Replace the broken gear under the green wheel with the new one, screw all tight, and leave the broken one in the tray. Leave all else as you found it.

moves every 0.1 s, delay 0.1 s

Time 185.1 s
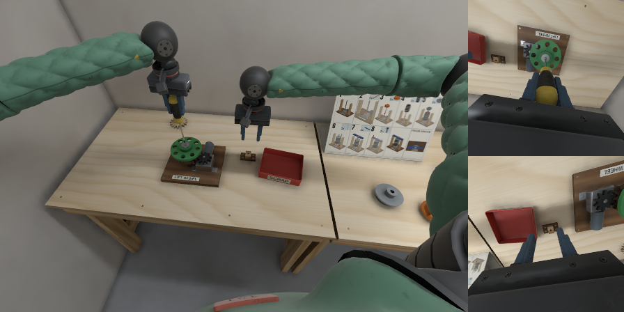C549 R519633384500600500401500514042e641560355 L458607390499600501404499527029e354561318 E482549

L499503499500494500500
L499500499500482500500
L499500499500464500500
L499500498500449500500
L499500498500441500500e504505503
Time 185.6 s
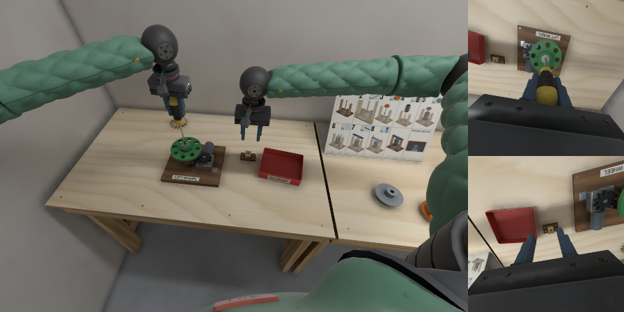C549 R519633384500600500401500514042e641560355 L458609390499600501401499511029e354562318 E482549

L499500498500440501500
L499500498500440501500
L499500498500441501500
L499500498500441500500
L499500498500442501500
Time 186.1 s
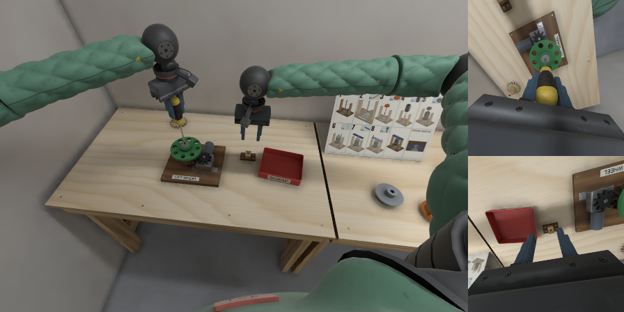C549 R519632384500600500401500514042e641560355 L458609390499600499440499420029e355564318 E482549

L499500498500441501500
L499500498500441501500
L499500498500440501500
L499500498500441501500
L499500498500441500500
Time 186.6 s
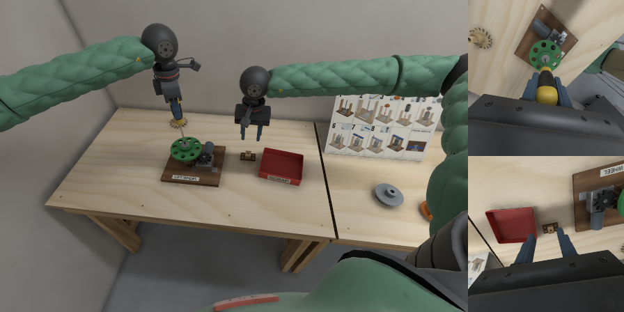C549 R519632384500600500401500514042e641560355 L458609390500600498537499407029e355567318 E482549

L499500498500441500500
L499500498500440500500
L499500499500441501500
L499500499499441501500
L499500499500441500500
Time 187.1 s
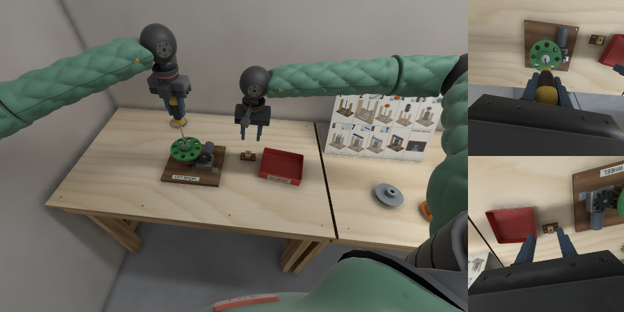C549 R519632384500600500401500514042e641560355 L458609390501600499599499484029e356571318 E482549

L499500498500440500500
L499500498500441500500
L499500498500441500500
L499500498500441500500
L499500499500448500500
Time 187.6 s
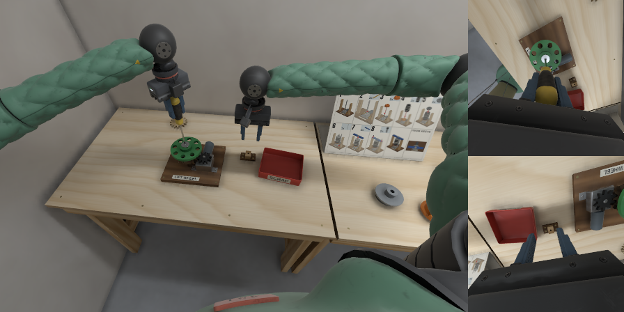C549 R519632384500600500401500514042e641560355 L458609390502600500564499577029e356576317 E482549

L499500499499468500500
L499500499500487500500
L499500498500497500500
hold
L499499498e503498503
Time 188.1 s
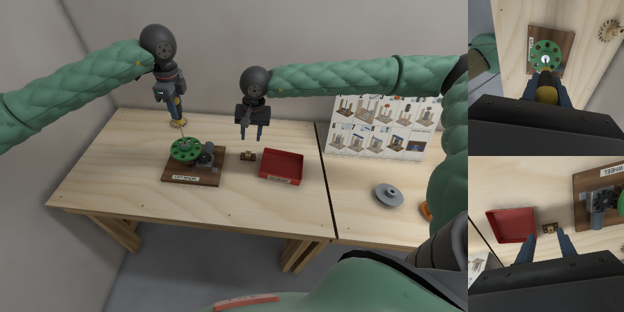C549 R519632384500600500401500514042e641560355 L458609390501600501521499598029e357578317 E482549

L499495498e502491504
L499492498500505500500e499480504
L500492498500523500500e500478505
L500495498500540500500e501486504
L499498498500551500500e503493504
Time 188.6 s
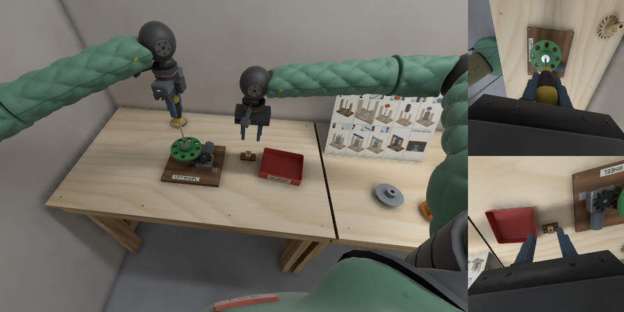C549 R519632384500600500401500514042e641560355 L458607389501600501533499594029e356571317 E482549

L499499499500555500500
L499498499500555500500
L499498498500556500500
L499498498500556500500
L500498498500557499500
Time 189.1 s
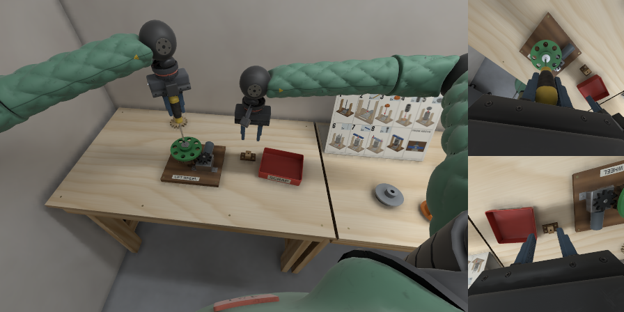C549 R519632384500600500401500514042e641560355 L458607389501600499596500528029e355567318 E482549

L500498498500557499500
L499498498500559500500
L499498499500559500500
L499498499500558500500
L499498499500559500500
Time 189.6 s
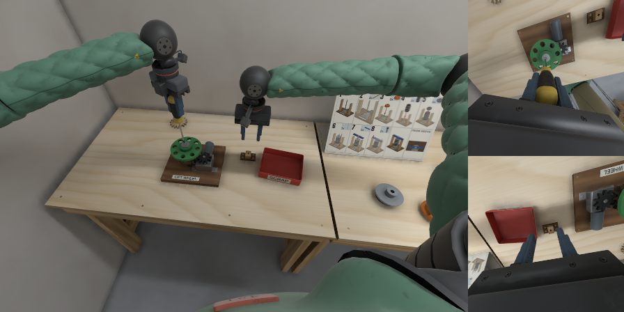C549 R519632384500600500401500514042e641560355 L458607389500600498573499432029e355565318 E482549

L499498498500559500500
L500498498500559499500
L499499498500559499500
L499499499500560500500
L499498499500559500500
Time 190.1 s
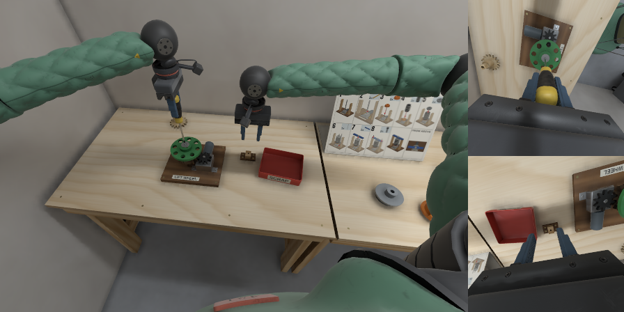C549 R519632384500600500401500514042e641560355 L458607389499600499478499402029e355562318 E482549

L500498499500558500500
L500498499500557500500
L500498499500556500500e503495503
L499498499500557500500
L499498498500557500500
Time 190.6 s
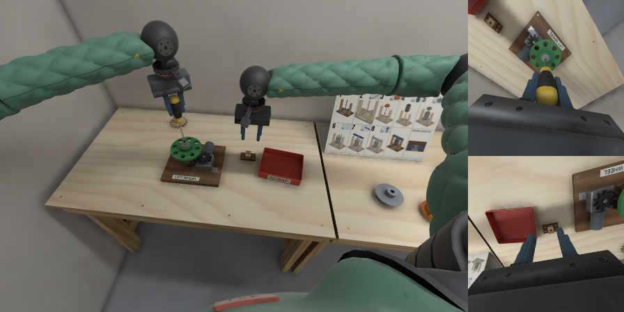C549 R519632384500600500401500514042e641560355 L458607390498600501405499468029e355560318 E482549

L499500498500551500500
L500503499500532500500
L500506499500511500500
L500504499500496500500
L499500498500485500500
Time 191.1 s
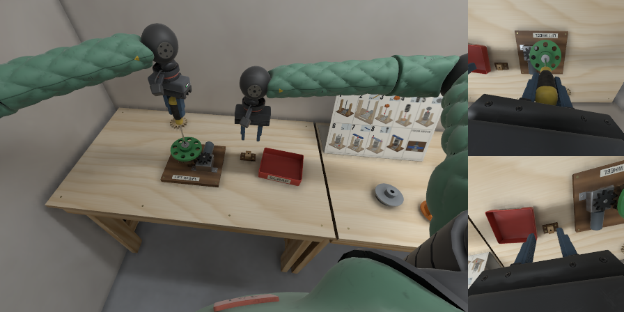C549 R519633384500600500401500514042e641560355 L458609390499600501406499535029e354559318 E482549

L499500498500467500500
L499500498501451500500
L499500498500443500500
L499500499500442500500
L499500499500441500500
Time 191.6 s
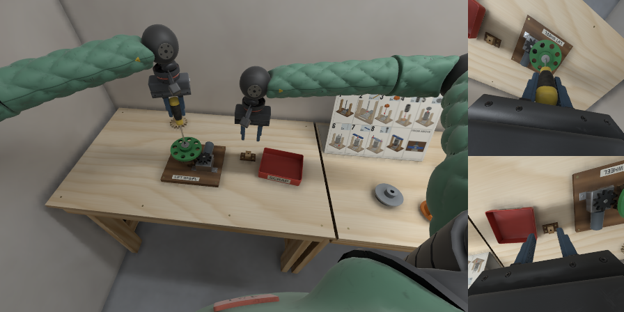C549 R519633384500600500401500514042e641560355 L458609390499600501403499474029e354561318 E482549

L499500498500441500500
L499500498501442500500
L499500498500441501500
L499500498500442501500e504505503
L499500498500441501500
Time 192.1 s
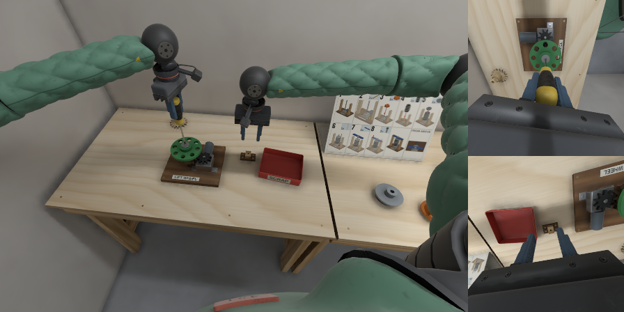C549 R519633384500600500401500514042e641560355 L458609390499600499473499404029e355564318 E482549

L499500498500441500500
L499500498500442501500
L499500498500441501500
L499500498500442501500
L499500498500441500500
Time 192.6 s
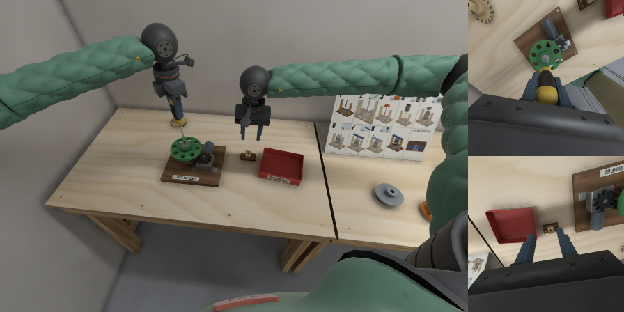C549 R519632384500600500401500514042e641560355 L458608390500600499568499427029e355566318 E482549

L499500498500440500500
L499500498500440500500
L499500499499441500500
L499500499499442500500
L500500498500442501500
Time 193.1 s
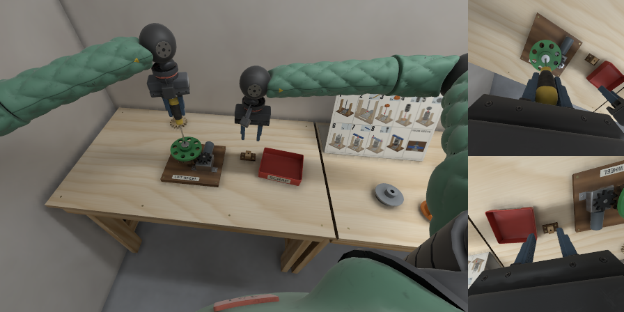C549 R519632384500600500401500514042e641560355 L458608390502600499598498522029e355570317 E482549

L500500498500441501500
L499500498500440500500e504507502
L499500499500445500500
L499500499500465500500
L499500499500485500500
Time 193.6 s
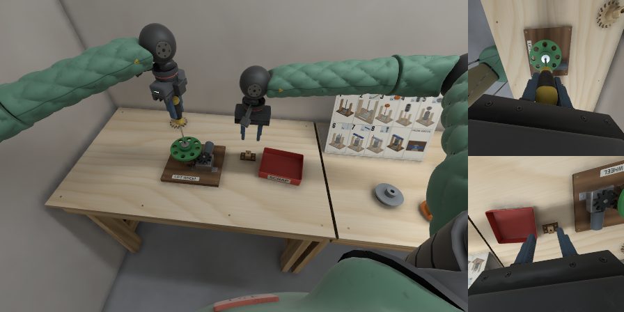C549 R519632384500600500401500514042e641560355 L458608390501600501533499594029e356573317 E482549

hold
hold
L499496498500500500500
L499492498500504500500
L499492498500522500500
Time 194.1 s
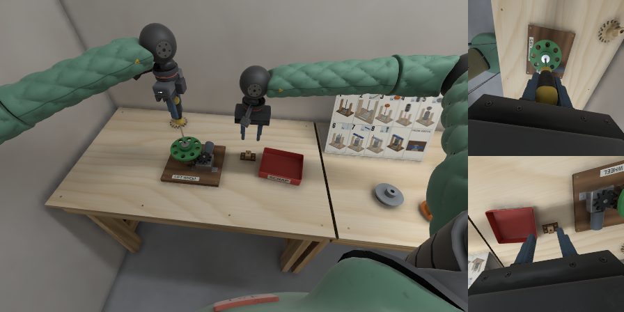C549 R519632384500600500401500514042e641560355 L458608390501600501521499598029e356573317 E482549

L500495498500543500500
L500497498500554500500
L500497499500556500500
L499499498500555500500
L499499498500556500500
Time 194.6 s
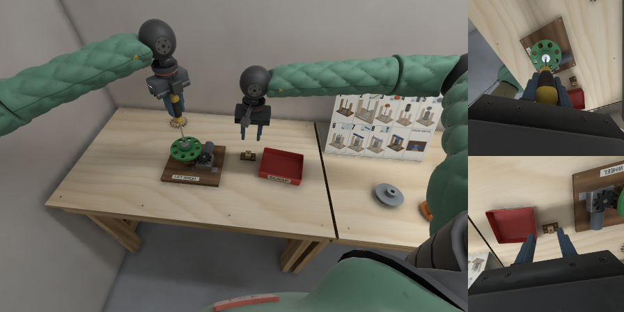C549 R519632384500600500401500514042e641560355 L458606390501600500579499561029e356570318 E482549

L499498498500556500500
L499498499500556499500
L499498499500557499500
L499498498500559500500
L499498498500559500500
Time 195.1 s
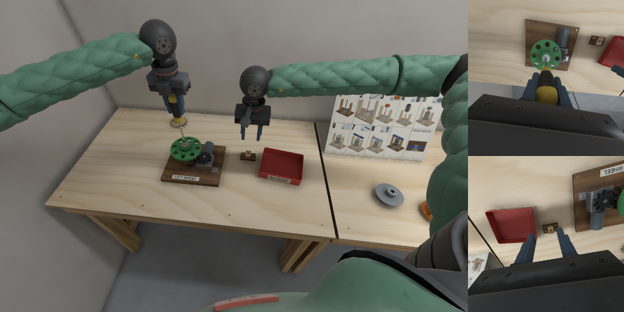C549 R519632384500600500401500514042e641560355 L458606390501600498594499466029e355567318 E482549

L500499498500560500500
L499498499500560500500
L499498499500560500500
L499498499500558499500
L500499498500560499500
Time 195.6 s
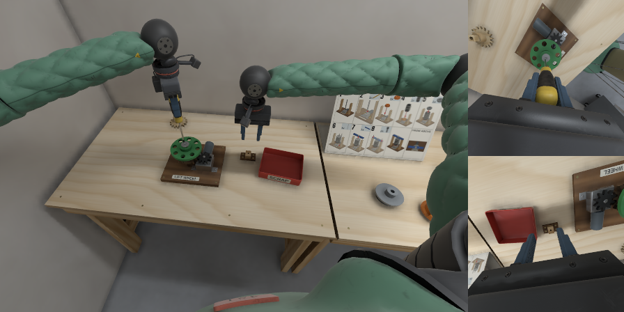C549 R519632384500600500401500514042e641560355 L458606390498600499518499402029e355564318 E482549

L499498498500559500500
L499498498500558500500
L499498499500557500500
L500498499500556500500
L500498499500556500500e503495503
